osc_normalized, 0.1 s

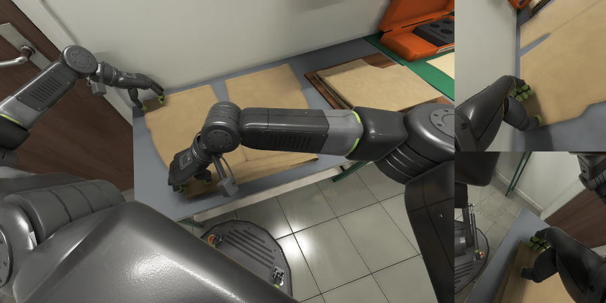R 210 215 25, 0 0 -100, -67 74 0, 50, tips 15 15 124, 21 79 125, 4 80 125, -12 80 122, -27 82 109. L 398 538 26, 0 0 -100, -86 51 0, 51, tips 15 -14 124, 21 -80 125, 4 -79 125, -12 -80 122, -28 -82 110. Base. Head 29 52. Camera 146 40 452, 39 29 -87, 47 -88 -8

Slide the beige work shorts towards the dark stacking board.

[-0.001, 0.002, -0.008, 0.000, 0.000, 0.000, -0.03, 0.000, 0.000, 0.000, 0.000, 0.000, 0.000, 0.000, 0.000, 0.000, 0.000, 0.000, 0.000, 0.000, 0.000, 0.000, 0.001, -0.002, -0.008, 0.000, 0.000, 0.000, -0.05, 0.000, 0.000, 0.000, 0.000, 0.000, 0.000, 0.000, 0.000, 0.000, 0.000, 0.000, 0.000, 0.000, 0.000, 0.000, 0.000, 0.000, 0.000, 0.000, 0.000]
